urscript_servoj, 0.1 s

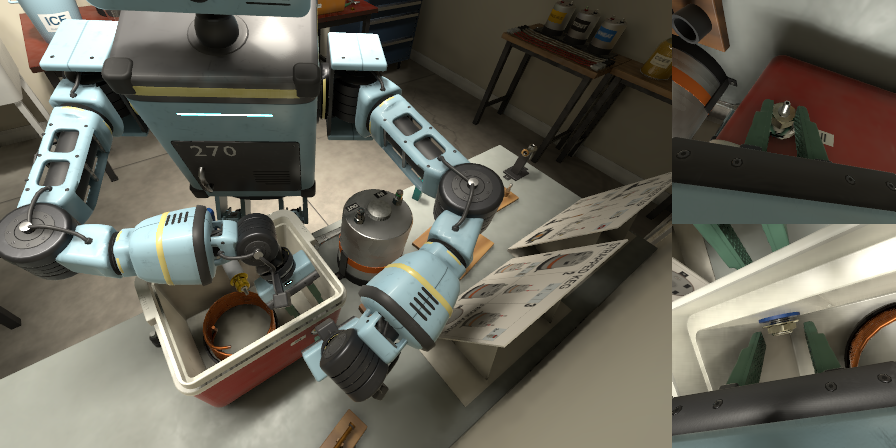R joints 97 4 -96 102 59 -64 79, 389 147 902, 19 42 -89, 45 -84 -30, 45. L joints 107 32 -105 80 117 -90 -105, 454 183 902, -52 -12 -85, 48 -86 -17, 25. Torso joints 456. Base. Camera 703 146 1542, -64 9 -76, 7 100 6
servoj([1.6984, 0.0737, -1.6742, 1.7880, 1.0366, -1.1167, 1.3726]) # right
rq_move(151) # right
servoj([1.8657, 0.5653, -1.8278, 1.3967, 2.0498, -1.5728, -1.8241]) # left
rq_move(197) # left
set_torso([0.456])
set_base([0.000, 0.000, 0.0000])

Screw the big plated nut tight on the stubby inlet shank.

servoj([1.7333, 0.0185, -1.7010, 1.7752, 1.0234, -1.2012, 1.3977]) # right
servoj([1.8731, 0.4177, -1.8951, 1.2411, 2.0628, -1.7469, -1.7482]) # left
rq_move(227) # left
set_base([0.000, 0.000, 0.0004])
